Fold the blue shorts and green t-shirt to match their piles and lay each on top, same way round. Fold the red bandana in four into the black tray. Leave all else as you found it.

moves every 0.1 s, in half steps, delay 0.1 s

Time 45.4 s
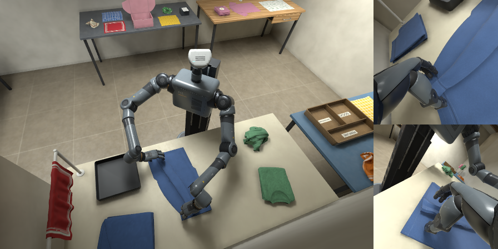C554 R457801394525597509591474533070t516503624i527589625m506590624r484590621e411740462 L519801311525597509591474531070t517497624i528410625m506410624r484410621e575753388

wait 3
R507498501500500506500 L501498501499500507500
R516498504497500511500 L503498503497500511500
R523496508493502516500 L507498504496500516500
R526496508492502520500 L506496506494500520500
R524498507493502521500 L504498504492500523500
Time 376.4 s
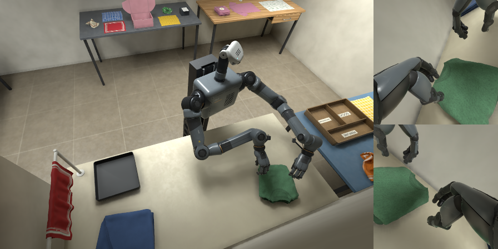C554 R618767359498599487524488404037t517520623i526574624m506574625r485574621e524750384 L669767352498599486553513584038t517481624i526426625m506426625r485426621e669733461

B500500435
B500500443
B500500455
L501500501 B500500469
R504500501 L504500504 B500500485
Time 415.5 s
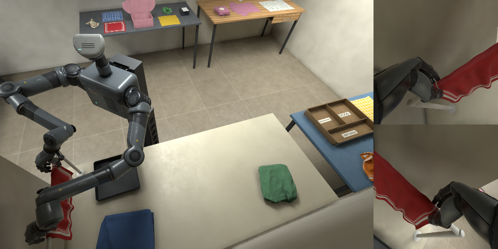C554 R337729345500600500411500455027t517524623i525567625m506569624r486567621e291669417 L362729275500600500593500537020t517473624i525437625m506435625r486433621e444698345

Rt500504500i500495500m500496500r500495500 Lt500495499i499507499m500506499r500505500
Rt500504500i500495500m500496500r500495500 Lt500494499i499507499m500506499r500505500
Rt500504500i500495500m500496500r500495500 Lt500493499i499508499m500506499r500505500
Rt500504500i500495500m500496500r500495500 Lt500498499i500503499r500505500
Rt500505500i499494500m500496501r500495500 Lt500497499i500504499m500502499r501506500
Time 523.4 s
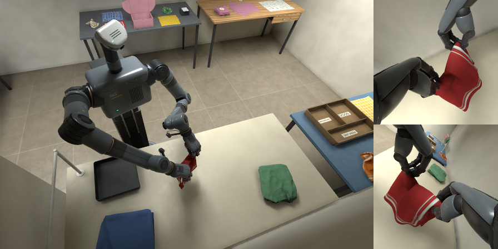C554 R505737341503600500600497506000t519546620i525562625m506561625r487554621e409635342 L517738373503600498429503570000t518455621i525440625m506441625r487448621e503729473

hold
hold
hold
hold
hold
B500500498
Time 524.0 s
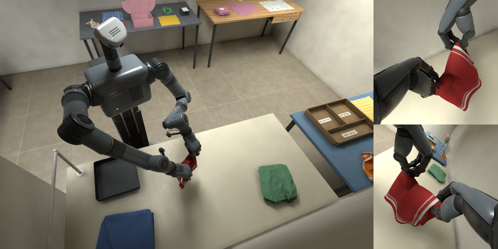C554 R505737341503600500600497506000t519546620i525562625m506561625r487554621e409635342 L517738373503600498429503570000t518455621i525440625m506441625r487448621e503729473

B500500490
B500500478
R499500499500502500500 L497498497 B500500464
R494500497 B500500453
B500500444
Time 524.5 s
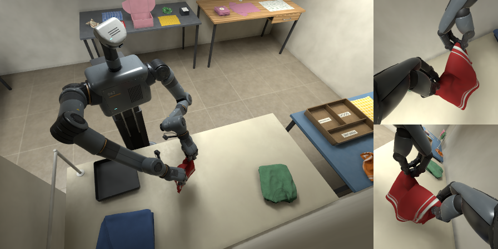C554 R494737332503600500600497495000t518546620i525562625m506561625r487554621e398635342 L508738363502600498436503577000t518455621i525440625m506441625r487448621e505729464

L496500499500502500500 B500500437
B500500432
R499498501 B500500427
B500500424
B500500424
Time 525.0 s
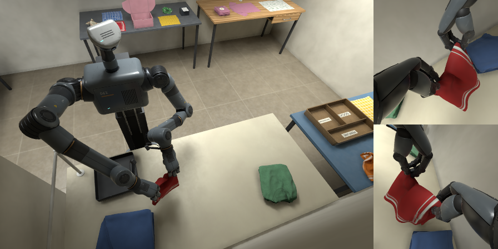C554 R459737315503600499595497469000t518546620i525562625m506561625r487554621e369635350 L481738340501600497460503591000t518455621i525440625m506441625r487448621e505729439

B500500426
Rt504529483 B500500429
B500500435
B500500443
Lm500513494 B500500452
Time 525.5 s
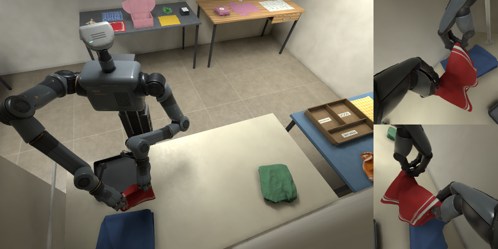C554 R421737307503600499584497446000t518546620i525562625m506561625r487554621e344635364 L450738326501600497485503599000t516453620i525441624m506441625r487448621e498729415

R503500500 B500500462
L503500500 B500500473
R503500500 B500500486
R506500500 L504500501 B497500496
B487500501
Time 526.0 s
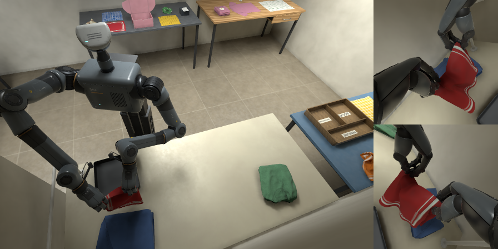C554 R408737306503600498579497438000t517546620i525562625m506561625r487554621e337635370 L438738323501600497494503600000t515453620i525442624m506441625r487448621e495729407

B472500501
B459500500
B450500500
B445500500
B445500500
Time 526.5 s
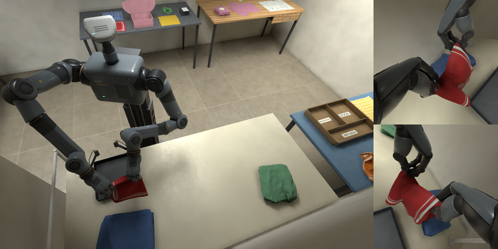C554 R411737330503600498579497438000t517546620i525562625m506561625r487554621e339635393 L441738346500600497493503600000t515453620i525442624m506441625r487448621e497729430

B451500499
L501504490 B461500499
B475500500
B489500500
hold
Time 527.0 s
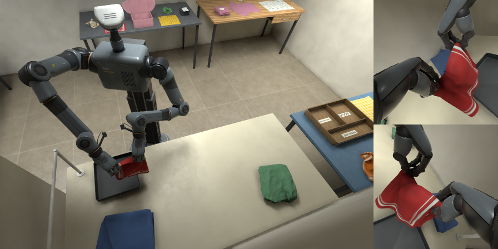C554 R413737348502600498579497438000t517546620i525562625m506561625r487554621e341635411 L443737365500600496493504600000t515453620i525442624m506441625r487448621e499729448

R499504493
hold
hold
hold
hold
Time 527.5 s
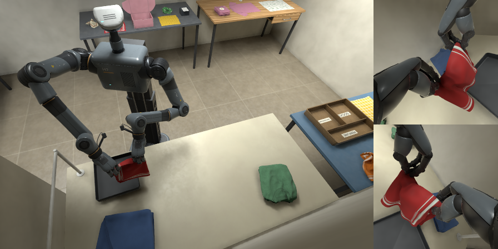C554 R413737347503600498579497438000t517546620i525562625m506561625r487554621e341635411 L443738364500600497494503600000t515453620i525442624m506441625r487448621e499729448

hold
hold
hold
hold
hold
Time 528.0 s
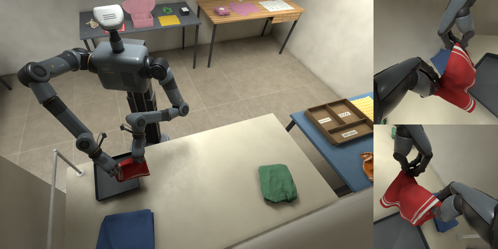C554 R413737347503600498579497438000t517546620i525562625m506561625r487554621e341635411 L443738364500600497494503600000t515453620i525442624m506441625r487448621e499729448

hold
hold
hold
hold
hold
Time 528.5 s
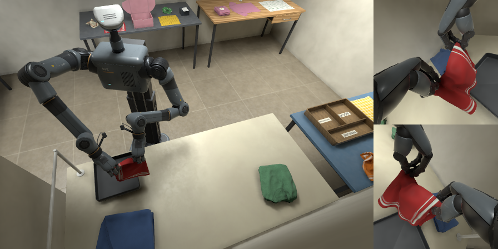C554 R413737347502600498579497438000t517546620i525562625m506561625r487554621e341635411 L443738364500600497494503600000t515453620i525442624m506441625r487448621e499729448

hold
hold
hold
hold
hold
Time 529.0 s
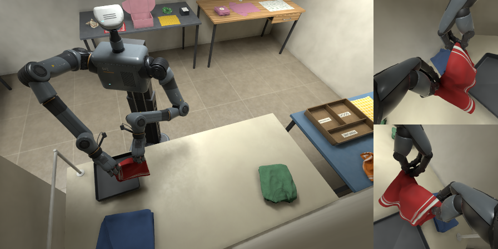C554 R413737347502600498579497438000t517546620i525562625m506561625r487554621e341635411 L443738364500600497494503600000t515453620i525442624m506441625r487448621e499729448

hold
hold
hold
hold
hold
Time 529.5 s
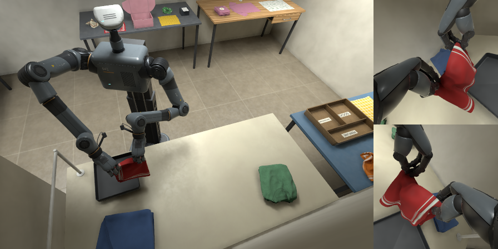C554 R413737347502600498579497438000t517546620i525562625m506561625r487554621e341635411 L443738364500600497494503600000t515453620i525442624m506441625r487448621e499729448

hold
hold
hold
hold
hold
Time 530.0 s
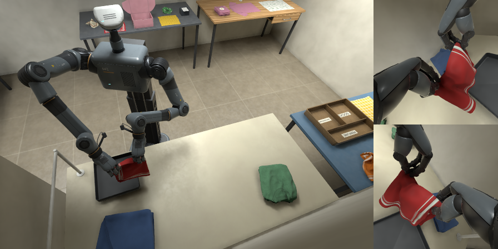C554 R413737347502600498579497438000t517546620i525562625m506561625r487554621e341635411 L443738364500600497494503600000t515453620i525442624m506441625r487448621e499729448

hold
hold
hold
hold
hold
hold
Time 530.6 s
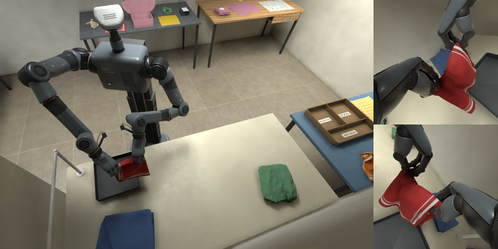C554 R413737347502600498579497438000t517546620i525562625m506561625r487554621e341635411 L443738364500600497494503600000t515453620i525442624m506441625r487448621e499729448

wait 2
R487500493500502500500 L489500492500502500500
R473500487500506500500 L474500480500506500500
R460502478500508500500 L464502471500508500500
R452504472500510500500 L457502463500510500500
R452504469500510500500 L455504461500512500500
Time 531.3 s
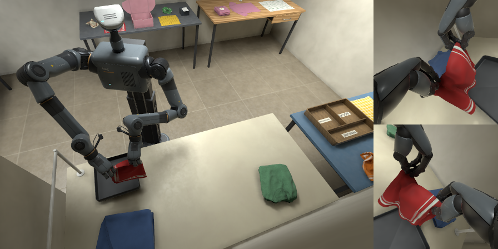C554 R405737343502600498575497434000t517546620i525562625m506561625r487554621e339635411 L436738358500600497499503600000t515453620i525442624m506441625r487448621e495728441

R455506469500510500500 L457506461500512500500
R460506469500512500500 L464506462499510501500
R464508471500512500500 L467508462499510501500
R467510468499510501500 L470510462499510501500
R470512468499510501500 L474510463497510500500
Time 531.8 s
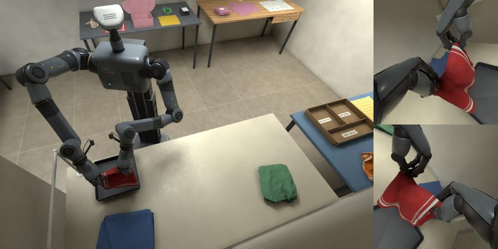C554 R394740334502600498568497427000t517546620i525561625m506561625r487554621e338637411 L426740347500600497509503600000t515453620i525442624m506441625r487448621e488726432

R476512468500512500500 L479512462499512499500
R480512469500512500500 L483512463500512500500
R486512469499510501500 L488512463499510501500
R493514470499510501500 L494512466499510501500
R497514472500512500500 L498514467499510501500
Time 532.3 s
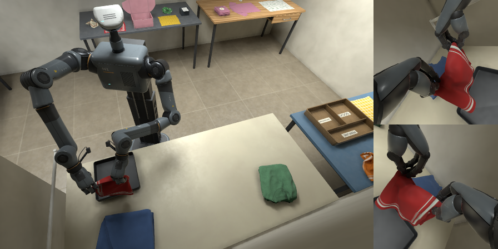C554 R389744325502600498560497420000t517546620i525561625m506561625r487554621e343641408 L422744336500600497520503598000t515453620i525442624m506441625r487448621e485723425

R501514473500510500500 L504514467500510500500
R504516470 L507516467500506500500
R508518469497502500500 L510518467
R513520465e520546489 L511522466
R513524465e506564489 L513526465
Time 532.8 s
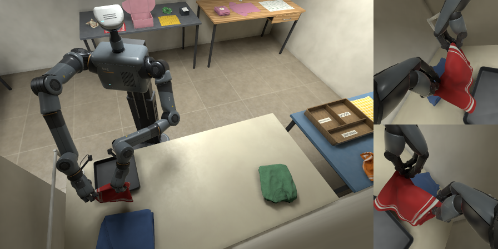C554 R391748316502600497556496417000t517546620i525561625m506561625r487554621e351649405 L424749327499600497524503597000t515453620i525442624m506441625r487448621e484720422

R511528463e507576490 L511528463
R510530462e513584496 L510526465e496494493
R510524470e514576500 L508522472e496490487
R508516480e510558501 L507514482
R504506490 L506508491
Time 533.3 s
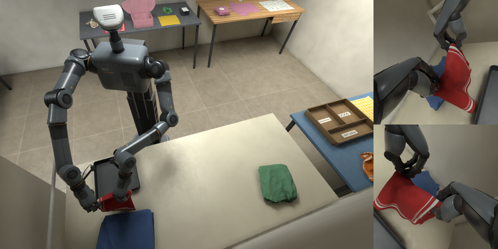C554 R394755308502600497556497417000t517546620i525561625m506561625r487554621e354668404 L426756318499600497524503597000t515453620i525442624m506441625r487448621e482717418

hold
hold
L499498501
hold
hold
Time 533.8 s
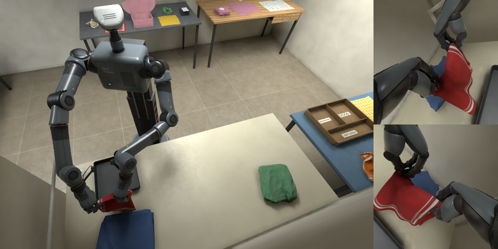C554 R394756308502600497555496417000t517546620i525561625m506561625r487554621e355670404 L427756318499600497524503597000t515453620i525442624m506441625r487448621e482718418

hold
hold
hold
hold
hold
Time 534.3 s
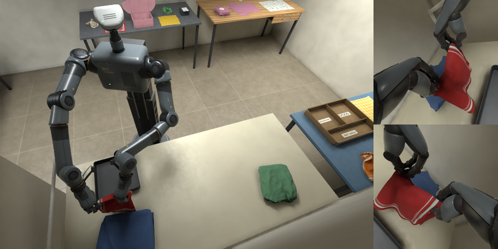C554 R394755308502600497555496417000t517546620i525561625m506561625r487554621e355670404 L427756318499600497524503597000t515453620i525442624m506441625r487448621e482718418

hold
hold
hold
hold
hold
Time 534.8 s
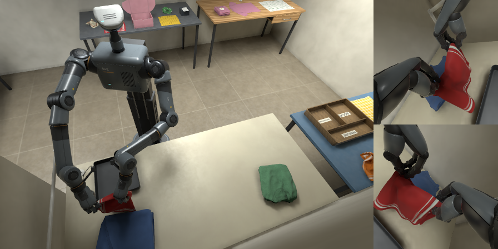C554 R394755308502600497555496417000t517546620i525561625m506561625r487554621e355670404 L427756318499600497524503597000t515453620i525442624m506441625r487448621e482718418

hold
hold
hold
hold
hold
hold
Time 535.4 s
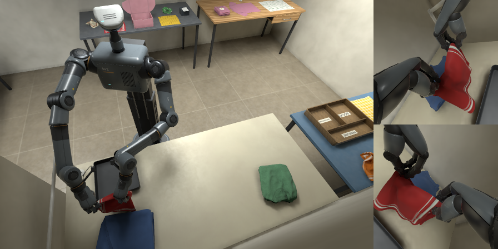C554 R394755307502600497555496417000t517546620i525561625m506561625r487554621e355670404 L427756318499600497524503597000t515453620i525442624m506441625r487448621e482718418

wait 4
R500504500 L503506494
R501512501 L503512489
R500520503 L504520487500502500500
R500524503e497534503 L504524487
R500528506 L503528494
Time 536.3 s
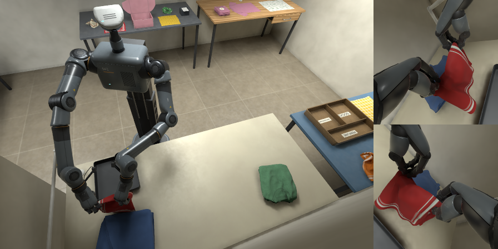C554 R394759308502600497555496417000t517546620i525561625m506561625r487554621e355674405 L428760315499600497525503597000t515453620i525442624m506441625r487448621e481717417

R497530509 L499530501
R497528511500498500500e494530506 L497530509
R497524511e492528506 L497524511
R493518513e486506503 L496516516
R494510517e477490497 L494508520497500500500
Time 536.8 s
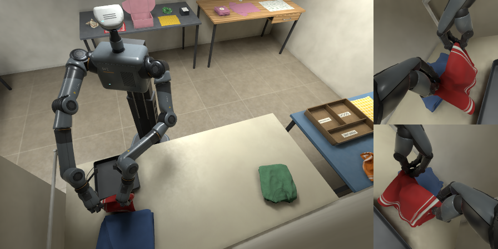C554 R393767311502600497556497417000t517546620i525561625m506561625r487554621e353680407 L427767317499600497525503597000t515453620i525442624m506441625r487448621e480719419

R494504520 L493504524
R494500523 L492502528
R493500524 L490502533
R492500523499500499500 L489502534
R493502524 L487502535
